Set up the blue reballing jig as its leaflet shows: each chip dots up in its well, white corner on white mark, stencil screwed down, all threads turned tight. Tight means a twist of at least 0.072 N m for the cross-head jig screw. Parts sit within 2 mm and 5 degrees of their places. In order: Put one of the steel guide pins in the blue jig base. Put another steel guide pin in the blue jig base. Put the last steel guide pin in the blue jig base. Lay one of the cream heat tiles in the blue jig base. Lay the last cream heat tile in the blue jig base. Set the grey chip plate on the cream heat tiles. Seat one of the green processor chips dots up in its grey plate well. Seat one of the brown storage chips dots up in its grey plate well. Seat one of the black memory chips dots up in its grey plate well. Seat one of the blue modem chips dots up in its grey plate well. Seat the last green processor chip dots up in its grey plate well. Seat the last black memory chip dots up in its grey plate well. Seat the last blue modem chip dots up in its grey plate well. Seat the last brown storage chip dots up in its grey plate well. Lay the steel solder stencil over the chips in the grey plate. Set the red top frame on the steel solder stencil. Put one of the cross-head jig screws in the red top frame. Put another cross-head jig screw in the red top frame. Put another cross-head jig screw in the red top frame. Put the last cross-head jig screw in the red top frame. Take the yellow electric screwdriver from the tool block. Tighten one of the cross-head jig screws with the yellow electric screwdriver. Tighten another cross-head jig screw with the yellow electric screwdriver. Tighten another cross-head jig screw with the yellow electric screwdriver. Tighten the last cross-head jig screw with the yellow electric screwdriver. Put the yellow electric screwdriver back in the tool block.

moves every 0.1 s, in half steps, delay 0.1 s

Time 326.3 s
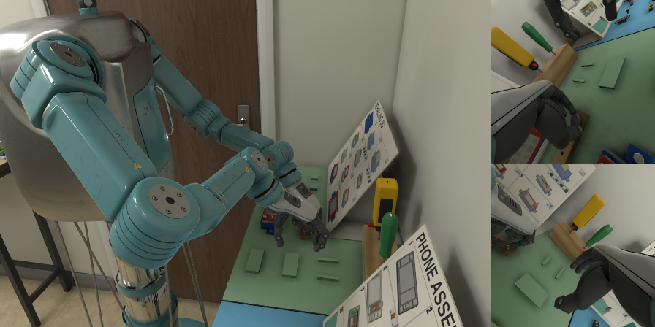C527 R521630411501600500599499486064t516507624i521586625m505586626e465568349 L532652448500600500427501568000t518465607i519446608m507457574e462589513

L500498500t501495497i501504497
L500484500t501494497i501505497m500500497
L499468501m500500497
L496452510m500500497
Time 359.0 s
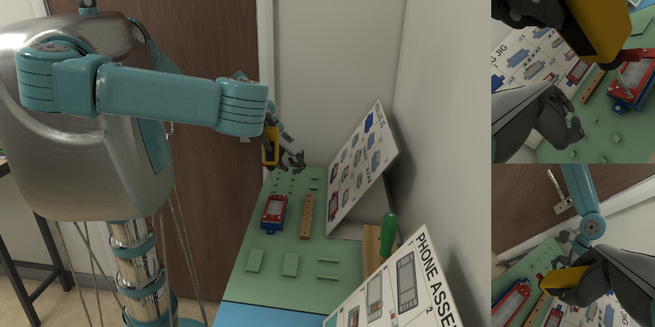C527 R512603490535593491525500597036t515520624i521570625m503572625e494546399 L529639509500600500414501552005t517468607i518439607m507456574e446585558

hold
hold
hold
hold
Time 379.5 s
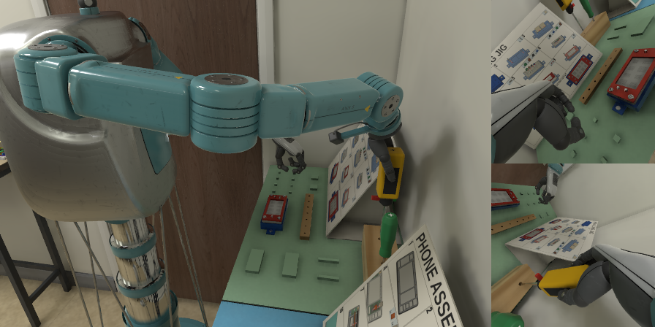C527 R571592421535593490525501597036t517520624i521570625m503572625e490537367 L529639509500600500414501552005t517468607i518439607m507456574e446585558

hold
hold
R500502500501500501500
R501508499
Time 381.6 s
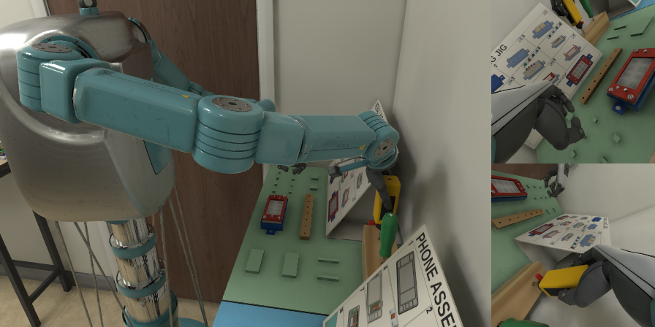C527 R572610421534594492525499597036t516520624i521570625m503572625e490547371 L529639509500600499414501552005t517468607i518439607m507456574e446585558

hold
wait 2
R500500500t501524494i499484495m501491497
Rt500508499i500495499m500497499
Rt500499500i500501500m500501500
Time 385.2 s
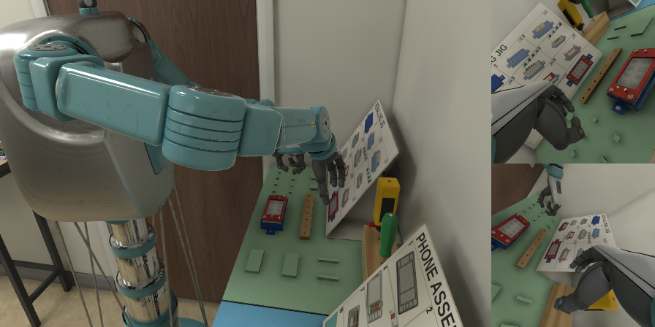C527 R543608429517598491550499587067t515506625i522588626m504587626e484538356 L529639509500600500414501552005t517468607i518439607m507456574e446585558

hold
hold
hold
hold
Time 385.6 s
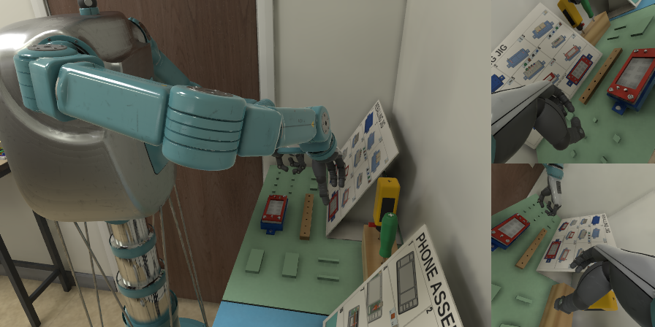C527 R543608429517598491550499587067t515506625i522588626m504587626e484538356 L529639509500600500414501552005t517468607i518439607m507456574e446585558

done
